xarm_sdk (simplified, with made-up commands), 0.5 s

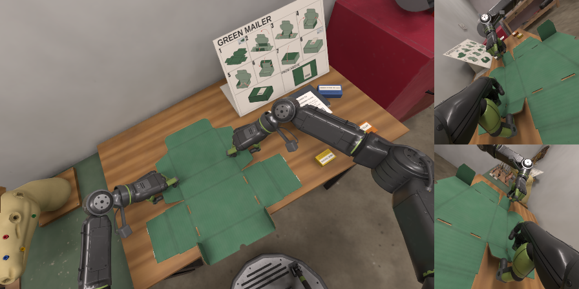R 553 -138 47, 4 19 -98, 17 97 20, 29, tips 17 17 106, 16 78 108, 6 44 74, -10 40 66, -22 40 60. L 552 143 47, 4 -19 -98, -17 97 -19, 29, tips 16 -17 106, 16 -78 107, 6 -44 74, -10 -40 66, -22 -40 59. Base. Camera 263 -31 729, 48 -6 -88, -42 -89 -17
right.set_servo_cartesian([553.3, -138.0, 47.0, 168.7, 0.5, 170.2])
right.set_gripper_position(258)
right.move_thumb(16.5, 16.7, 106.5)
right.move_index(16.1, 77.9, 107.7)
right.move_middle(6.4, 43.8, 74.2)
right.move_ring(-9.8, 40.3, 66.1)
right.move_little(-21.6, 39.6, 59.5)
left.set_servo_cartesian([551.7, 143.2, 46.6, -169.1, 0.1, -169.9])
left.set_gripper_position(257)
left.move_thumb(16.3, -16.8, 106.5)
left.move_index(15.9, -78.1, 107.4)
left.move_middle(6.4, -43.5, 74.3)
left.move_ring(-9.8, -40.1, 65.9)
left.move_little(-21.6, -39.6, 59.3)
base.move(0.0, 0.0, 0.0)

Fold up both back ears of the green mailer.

right.set_servo_cartesian([553.0, -70.8, 54.7, 151.0, 0.3, 170.6])
right.set_gripper_position(241)
right.move_thumb(15.4, 18.2, 106.0)
right.move_index(16.1, 78.0, 107.6)
right.move_middle(6.1, 43.7, 74.5)
right.move_ring(-9.9, 40.4, 65.8)
right.move_little(-21.6, 39.7, 59.3)
left.set_servo_cartesian([551.3, 76.7, 53.4, -151.2, -0.3, -170.1])
left.set_gripper_position(238)
left.move_thumb(17.2, -18.4, 106.4)
left.move_index(15.7, -77.9, 107.3)
left.move_middle(6.4, -43.5, 74.2)
left.move_little(-21.5, -39.7, 59.1)
